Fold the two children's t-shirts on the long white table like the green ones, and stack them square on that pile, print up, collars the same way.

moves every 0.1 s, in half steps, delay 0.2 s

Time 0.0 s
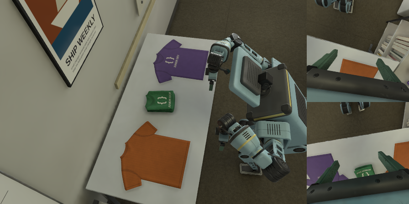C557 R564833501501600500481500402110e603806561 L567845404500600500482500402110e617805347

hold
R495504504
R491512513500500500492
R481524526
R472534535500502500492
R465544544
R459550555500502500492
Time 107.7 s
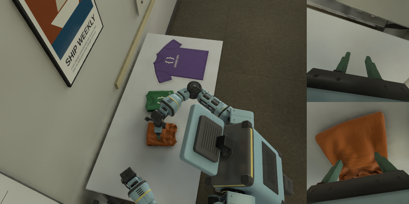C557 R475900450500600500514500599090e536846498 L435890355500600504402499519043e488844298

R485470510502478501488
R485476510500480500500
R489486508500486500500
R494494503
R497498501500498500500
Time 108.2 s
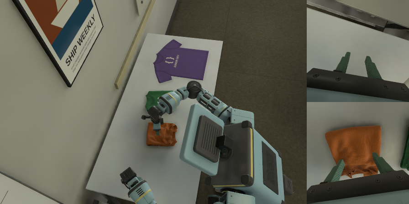C557 R472892452500600500494500600080e535842496 L435890355500600504402499519043e488844298

hold
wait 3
R499502497 B500499500
R500500496 B500497501
R500500496 B500496501
R499500493 B500496501
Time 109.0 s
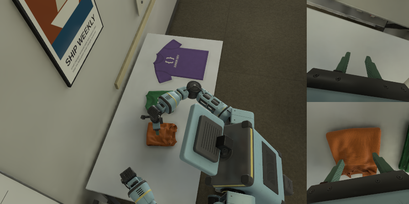C557 R471892452500600500493500600080e534842496 L435890355500600504402499519043e488844298

R499500490 B500495501
R499500490 B500494502
R500500491500502500500 B500493502
R499500488 B500492502
R499500486 B500491502
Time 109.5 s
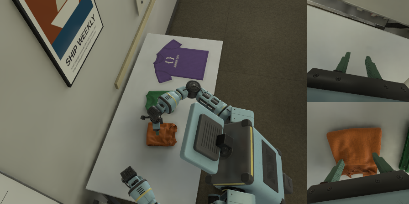C557 R471892452500600500492500600080e533842497 L435890357500600504402499519043e489844301

R499500486 B500490502
R499500486 B500489502
R498500483500502500500 B500488503
R497502480 B500488503
R497500480 B500487503
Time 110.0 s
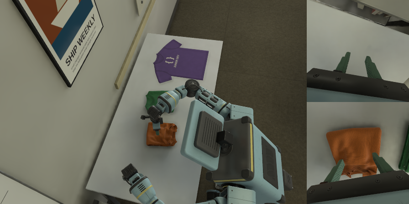C557 R471892452500600500492500600080e532842499 L436890360500600504402499518043e491844304

R498500478500502500500 B500487503
R500500479 B500486503
R498500478e490492485 B500485503
R496500478 B500485504
R497500476500502500500 B500485504
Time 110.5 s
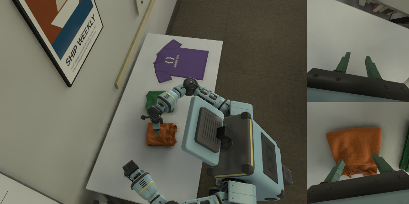C557 R471892452500600500493500600080e528841503 L438890366500600504401499517043e493844311

R498502474 B500484504
R498500474 B500483504
R499500477500502500500 B500483504
R497500476 B500483504
R496500473 B501483504
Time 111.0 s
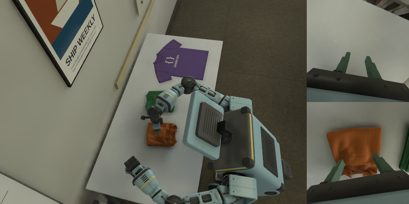C557 R471892452500600501493499600080e525841506 L440890372500600504401499515043e496844318

R496500473500502500500 B501483504
R498500474 B500483504
R498500474 B500483504
R498498474499502502500 B500483504
R495500475 B500483504
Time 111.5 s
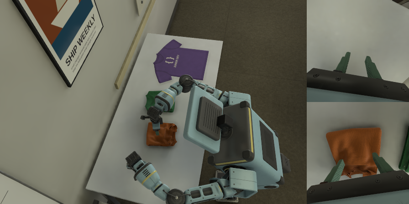C557 R471892452500600501493499600080e523841508 L441890378500600504401499514043e498844324

R498500474 B500483504
R498500474 B500483504
R498500474500502500500 B500484504
R497500476 B500484504
R497500476500502500500 B500484503
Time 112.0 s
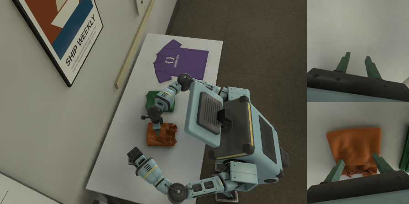C557 R471892452499600500492500600080e520841511 L443890385500600504401499512043e500844332

R497500476 B500484503
R498500478 B500485504
R498500478500502500500 B500486504
R498500478 B500487503
R498500478 B500487503
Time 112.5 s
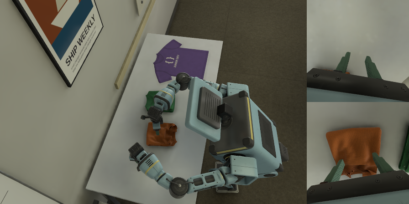C557 R471892452499600500492500600080e518840513 L444890391500600504401499511043e502844339

R499500481 B500487503
R498500483 B500488503
R498500483500502500500 B500489502
R500500484 B500490502
R500500487 B500491502
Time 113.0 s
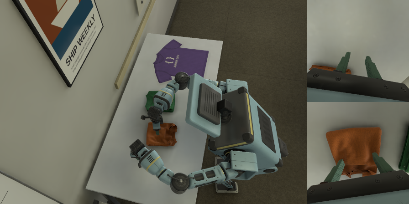C557 R471892452500600500492500600080e516840514 L446890397500600504400499510043e504844345

R498500487 B500492502
R498500487 B500492502
R499500490 B500493502
R500500491500502500500 B500494502
R499500493 B500495501
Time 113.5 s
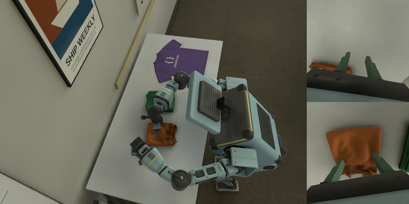C557 R471892452500600501492499600080e515840515 L446890400500600504400499509043e505844348

R499500493 B500496501
hold
R499500497 B500498500
hold
hold
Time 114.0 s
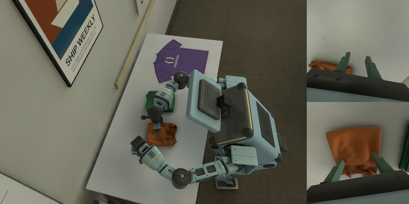C557 R471892452500600501493499600080e514840515 L447890401500600504400499509043e506844350

hold
R501500498
hold
hold
R499500502500498500500 L501500503
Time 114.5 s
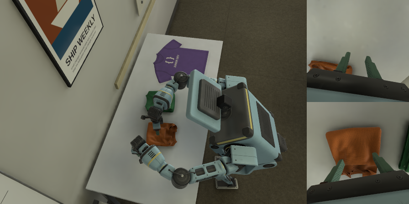C557 R471892452500600501493499600080e514840515 L447890402500600504400499509043e506844351

R496500503499494502497 L502502505
R495502504499490502500 L502502508
R495502504499486502497 L501502510
R493502505497482501500 L501502514
R492502507496480503496 L504504518
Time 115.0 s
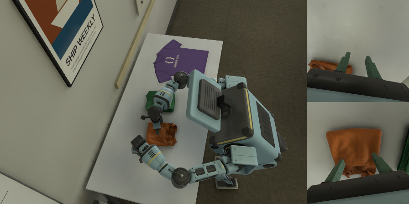C557 R471892453498600500486500599076e515841516 L447890403500600504400499509043e505844352

R488504509496476503500 L505504521
R488504509498472504497 L505504521
R488504509497472505500 L504504522
R488504509495472504497 L506504523
R487504511495470504500 L506504523
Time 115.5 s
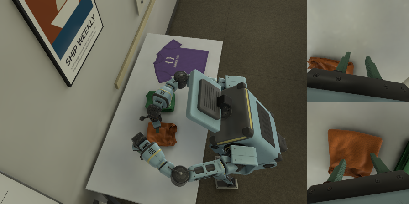C557 R468893455496600496463502593069e515842519 L448892409500600504400499509043e504845355

R487502511495470504497 L506506523500498500500
R488502509496472503500 L505506525
R488504509496472503497 L505504525
R488504509497472505500 L504504522
R490504510497472505497 L506504523
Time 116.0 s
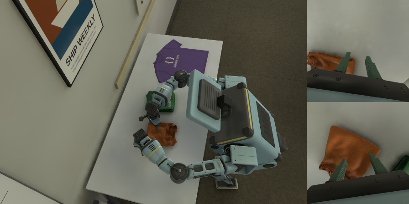C557 R464894458495599491439504579060e515845522 L449893415500600504400499508043e503845359

R490504510496470503500 L506504523
R488504509496470503497 L506504523500500500497
R488504509495472504500 L506506523501500498497e498496517
R488502509495472504497 L506506523
R488502509497472505500 L504504522
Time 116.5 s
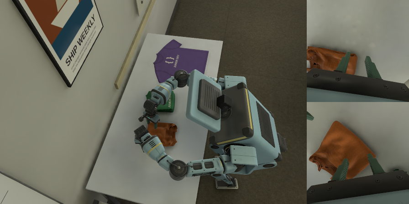C557 R461895460495599486421504561054e516847524 L450894421500600504400499508040e503846363

R488504509497472505497 L506504523
R490504510496472503500 L506504523
R490504510496472503497 L505504525
R490504510495470504500 L504506522
R488504509495472504497 L505506521
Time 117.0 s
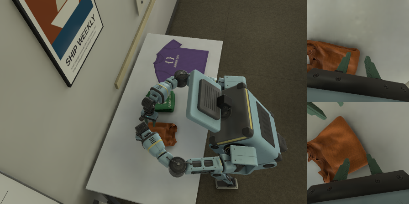C557 R458896463496598481408503538045e516849526 L451895428500600504400500508040e502846367

R489502508498474504500 L505504521
R492502507498478504500 L504502518
R494502506498482504500 L503504515500498500500
R494502506499486502500 L502504513
R496502503499488502500 L501502510
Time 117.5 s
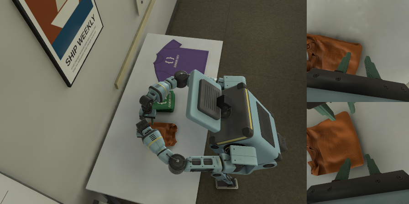C557 R455896465497597477401500513042e516851526 L453896434500600504400500507040e502847372

R497502501497492501497 L502500505
R499500502 L501500503
hold
hold
hold
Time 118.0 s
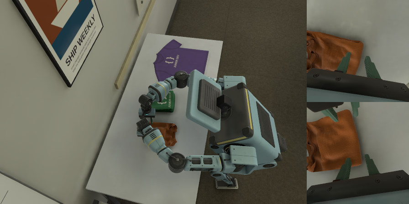C557 R455897466498597475400500507039e516852526 L453897435500600504400500507040e502847374

hold
R500514500500500496500 L497514501498500495500
R497528501500500491500 L497528501498500492500
R497538501500498487500 L497538501497500489500
R497538501500498487500 L496538498498500487500
R498538499501500489500 L498536499499500488500
R500532500499500493500 L500532500499500493500
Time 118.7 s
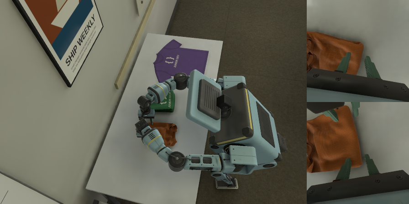C557 R454903466506597476400507506039e515855521 L452903435507600502400507507040e501851379

R500520500 L500520500500500496500
R500506500 L500506500
hold
hold
hold
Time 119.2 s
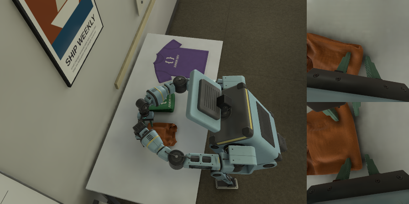C557 R454908466510596475401512506039e514857520 L452908435513599503401512507040e501854381

hold
R500502500 L500502500
R500504500 L500504500
R501506498 L500506500
L500508500
R501504498 L500508500
R500504500 L502508501
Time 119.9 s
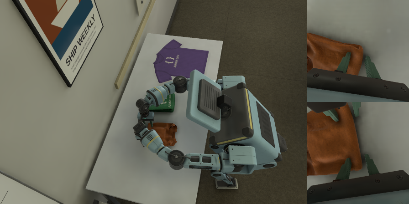C557 R454909466510596475401512506039e514857520 L452909435512599503401512507040e502854381

R500506500
L500506500
hold
R501506498
L500506500
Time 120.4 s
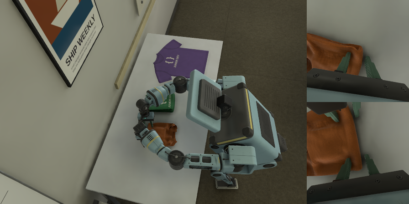C557 R455909466510596475401512506039e514858520 L453910435513599503401512507040e501855381

R503504499501500498496 L503506499500500500495
R503504499 L504506500
R504506497500500500495 L504506500500500500491
L503506499
R503506499500502500495 L503508499499500502493
R504506500 L504508500
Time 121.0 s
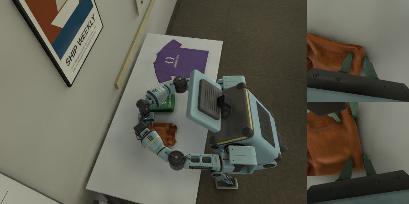C557 R455909466510596476401512506030e514858520 L454910435513599503401513507030e501855380

R504506500500500500493 L503506499500500500497
L503506499
R503508499500500500496 L503508499500500500492
R504506500 L504506500
R504508500500500500493 L504508500500500500495
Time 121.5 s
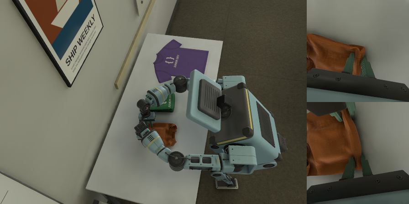C557 R456909465510596476401512507016e515858521 L454910435513599502401512507016e501855379

R504506500 L503508499
L504506497500500500494
R503508499500500500497 L505506498
R505508498500500500495 L504508497
hold
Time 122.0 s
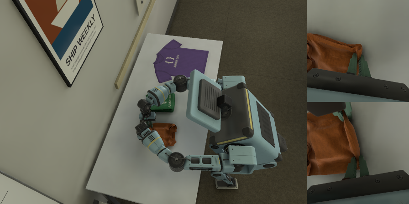C557 R458909465510596475401512507008e515858522 L456909435512599503401512507007e501855377

R502508501
L501506498
hold
L501508498
hold
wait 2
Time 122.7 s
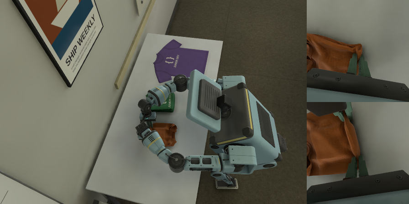C557 R458909465510596475401512507007e515858523 L456909435512599503401512507007e501855377

hold
hold
L500506500
hold
hold
L501508498
hold
hold
L500506500498500499500
hold
L500508500
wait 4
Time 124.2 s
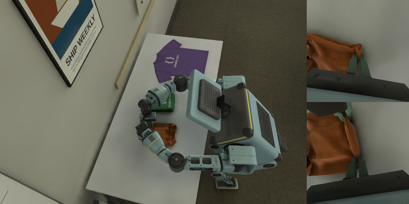C557 R458909465510596475401512507007e515858523 L456909435512599502401512507007e501855377

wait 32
R500504500 L501502498499500502500
R500498500502500501500 L501496498
R502490501503500504500 L500488500500500504500
R501482503501500507500 L500480500501500507500
R501472503501500507500 L503472499501500507500
R502466501500500509500 L503464499501500507500
R502460501501502510500 L503458499501500510500
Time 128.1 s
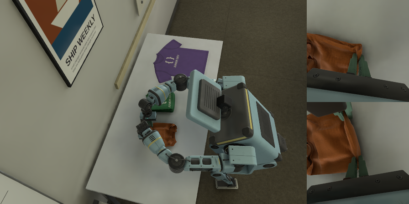C557 R458906465506597476401508507006e516856525 L456906435508600502401508507007e501853374

R504456502501502512500 L504454500502500513500
R505452498501500512500 L505452498501500514500
R507454499502500513500 L507452499500500513500e504470480
R507454499502500513500 L507454499501500512500e505470482
R507454499501500514500 L507454499502500513500e505470482
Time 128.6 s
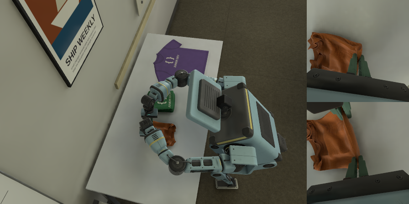C557 R459894465496597476400498507006e517850530 L457894435497600503400497507007e502846369

R507450499501500514500 L507452499502500513500
R509454500502500513500 L508454498501500512500
R504452500501500514500 L505452498501500514500
R503454499501500514500 L504454500500500516500
R503452499500500516500 L503454499500500516500
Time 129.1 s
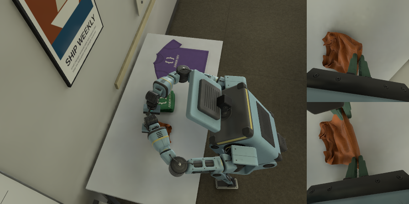C557 R461882465485596478401486507006e519845534 L459882435487599504401486507007e503840366

R503452499502500517500 L502454501502500517500
R500452500502500517500 L502452501502500517500
R498454499502500517500 L500452500502500517500e509468491
R498454499501500519500 L497452501502500517500
R498452499501498519500 L497454501502500517500
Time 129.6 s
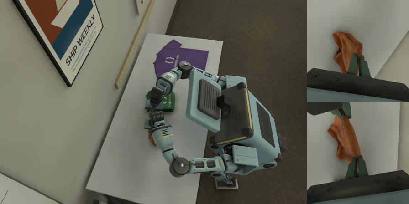C557 R462868465469593479405470507006e522837537 L460868435470595505405469507007e505832362

R495450502500500516500 L495454502502500517500
R490452501501500514500 L491452500500500516500
R488456501501500514500 L488456501501500514500
R488462501502500513500 L487460502501500514500
R488466501501500512500 L490466501501500512500
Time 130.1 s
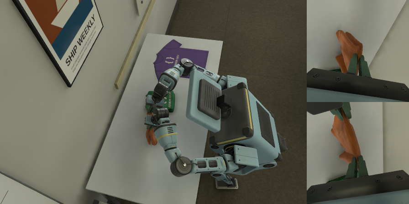C557 R460855465455587479411455506006e524832537 L458855435455589506411455507007e508826361

R490472501500500509500 L490472501500500509500
R493480501501500507500e504484497 L493480501501500507500
R496486500502500505500 L495486502
L496492498501500503500
R497498501 L498498499
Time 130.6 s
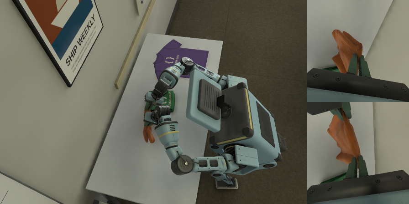C557 R457848465448583480415448506006e524829537 L456848435448585507415448506007e508823362

hold
R500500500
hold
hold
hold
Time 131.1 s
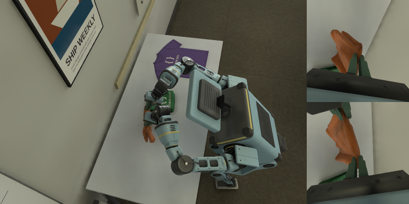C557 R457847465447583480415447506006e525828537 L455847435447585507416447506007e509823362

hold
hold
hold
hold
hold
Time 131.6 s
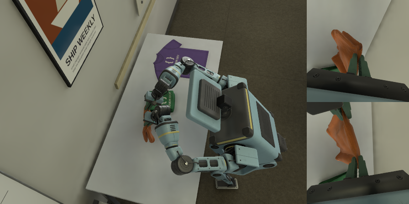C557 R457847465447583480415447506006e525828537 L455847435447585507416447506007e508823362

hold
hold
hold
hold
hold
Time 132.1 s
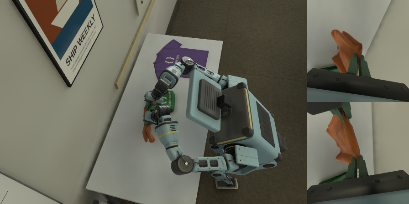C557 R457847465447583480415447506006e525828537 L455847435447585507416447506007e508823362

hold
R496500500 L495500502
R490498501499500502500 L490498501
R483498502500500504500 L483498502501500503500
R478496502 L478496504502500505500
R473496504502500505500 L472496505502500505500e501492512
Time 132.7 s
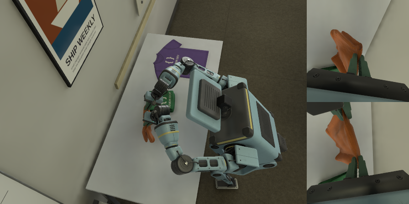C557 R456847466447582480416447506006e524828536 L454847435447585507416447506007e508823362

R469494503501500507500 L469494506499500506500e501496512
R468494505501500507500 L468494505501500507500e498500512
R468494505499500506500 L466496504502500505500
R467496503499500506500 L466496504502500505500
R467494503501500507500 L467494507501500507500
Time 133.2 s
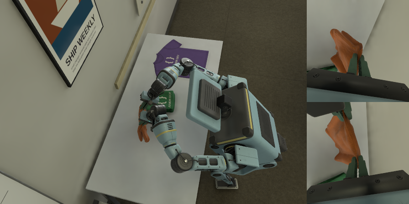C557 R449846466443580480418443506006e523828534 L447846436443582507418443506007e508823365

R468494505501500507500 L467494507501500507500
R468494505501502507500 L466494504501500507500
R468494505501502507500 L466494504501502507500
R467494503501500507500 L468494505501502507500
R468494505 L468494505502500505500
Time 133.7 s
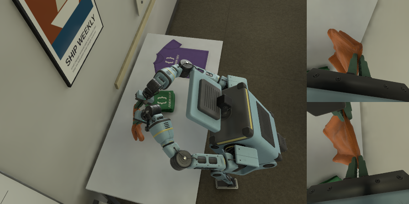C557 R439844467438576481422438506006e521829530 L436844437438578508422438506007e507824370

R468494505500500504500 L468494505502500505500
R471494503501500507500 L470494504502500505500
R476496503501500507500 L475496505500500504500
R483498502 L482496504500500504500
R487498502 L487498502
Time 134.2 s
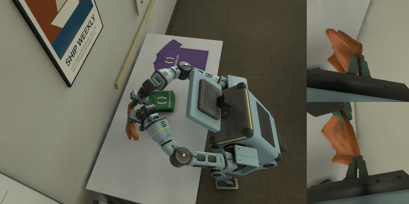C557 R430843468434573481425434506006e520830526 L428843438435576509425435506007e507825375

R495498502499500502500
L497500501
hold
R500500500
hold
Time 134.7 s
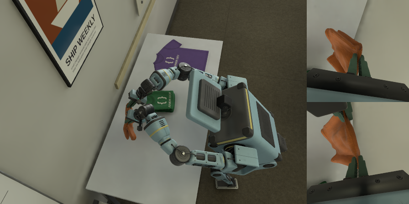C557 R428843469433572480426433506006e519830526 L425843439434575509426434506007e506825376

B500498500
B499495501
B498491501
B498486501
B497482501
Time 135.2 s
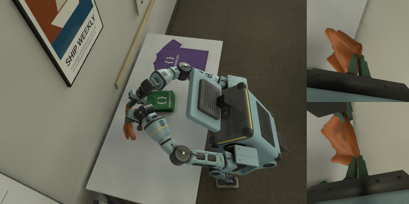C557 R428843469433572480426433506006e520830526 L425843439434575509426434506007e507825377

B496478502
B496475503
B496472503
B495470503
B495467503
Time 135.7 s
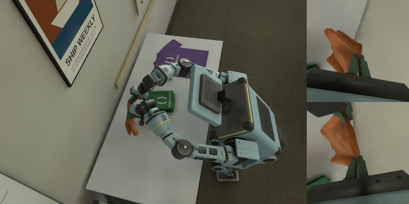C557 R431843478434572480426433505006e522830536 L428843448434575508426433505007e510825386

B494465503
B494464503
B494463503
B494462504
B494462504
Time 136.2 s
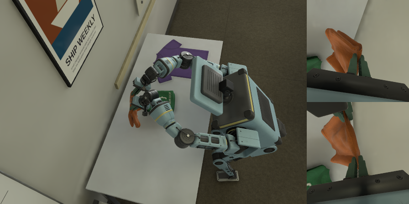C557 R435843496434572479426433504006e526830556 L433843466434575507425433504007e516825406

B494462503
B494463503
B494464503
B495466503
B495468503
